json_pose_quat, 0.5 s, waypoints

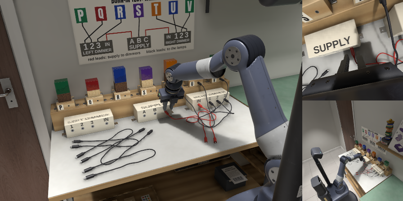R 641 143 75, 42 0 -91, -1 -100 0, 24. Base. Camera -345 546 621, 86 -28 -43, -33 -94 -5
{"arm": {"position": [0.641, 0.143, 0.075], "rotation": [0.000, -0.976, 0.003, -0.218], "gripper": 0.024}, "base": [0.000, 0.000, 0.000]}

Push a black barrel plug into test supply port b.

{"arm": {"position": [0.576, 0.198, 0.115], "rotation": [-0.039, -0.959, 0.181, -0.215]}}
